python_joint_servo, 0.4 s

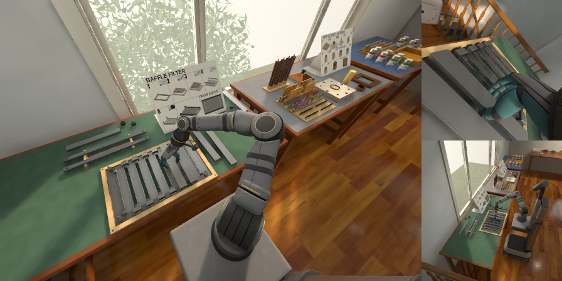R joints 61 62 74 108 -27 51 -73, 435 75 30, -1 1 -100, -2 100 1, 35, tips 13 16 104, 18 64 106, 4 64 106. Torso joints 483. Base. Camera 7 119 652, 56 -33 -76, -51 -86 0
arm.servo_j([1.071, 1.082, 1.298, 1.889, -0.476, 0.884, -1.281])
arm.gripper.move(0.035)
arm.move_thumb(0.013, 0.016, 0.104)
arm.move_index(0.018, 0.064, 0.106)
arm.move_middle(0.004, 0.064, 0.106)
torso.move(0.483)
base.move(0.000, 0.000, 0.000)

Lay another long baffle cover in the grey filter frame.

arm.servo_j([1.145, 1.038, 1.379, 1.867, -0.427, 0.984, -1.295])
arm.gripper.move(0.044)
arm.move_thumb(0.013, 0.011, 0.104)
arm.move_index(0.018, 0.068, 0.106)
arm.move_middle(0.004, 0.067, 0.106)
